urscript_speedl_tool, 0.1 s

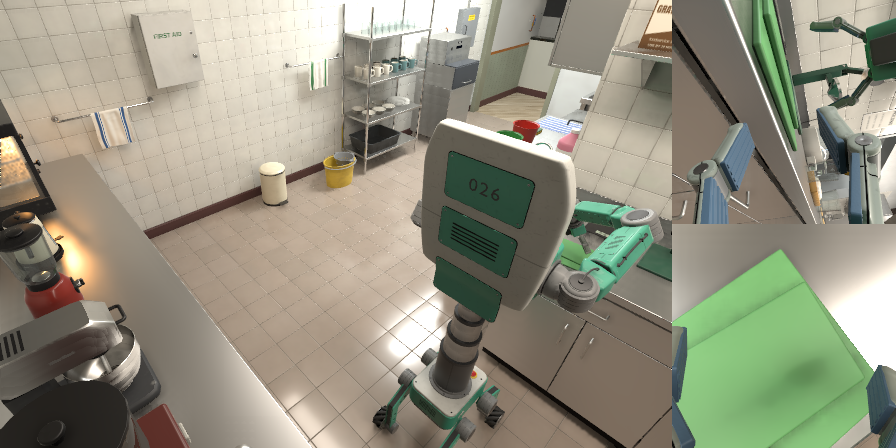R 1102 1073 1349, 52 85 -2, -3 0 -100, 116. L 898 1132 1302, 95 0 30, 0 -100 0, 50. Base. Camera 1146, 0 58 81, 100 0 0

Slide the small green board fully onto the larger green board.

speedl(in_tool([0.034, -0.026, -0.138, 0.35, 0.06, -0.54]), a=5) # right
rq_move(0) # right
speedl(in_tool([0.000, 0.000, 0.000, 0.00, 0.00, 0.00]), a=5) # left
rq_move(146) # left
set_base([0.000, 0.000, 0.00])
